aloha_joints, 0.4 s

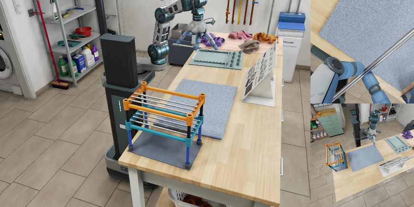R joints 81 32 7 66 0 107 72, -45 -470 1205, 0 0 -100, -100 8 0, 2, tips 0 -8 156, 118 0 143, 0 12 157, -118 0 143. Torso joints 581. Base. Camera -1526 -895 1812, 76 36 -55, 41 -91 -4
[1.418, 0.558, 0.127, 1.148, -0.009, 1.866, 1.251, 0.01, 0.000, -0.008, 0.156, 0.118, 0.000, 0.143, 0.000, 0.012, 0.157, -0.118, 0.000, 0.143, 0.581, 0.000, 0.000, 0.000]

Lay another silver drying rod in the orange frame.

[1.420, 0.557, 0.128, 1.146, -0.005, 1.867, 1.246, 0.00, 0.000, 0.004, 0.149, 0.111, 0.000, 0.148, 0.000, -0.010, 0.142, -0.111, 0.000, 0.148, 0.581, -0.101, -0.001, 0.011]
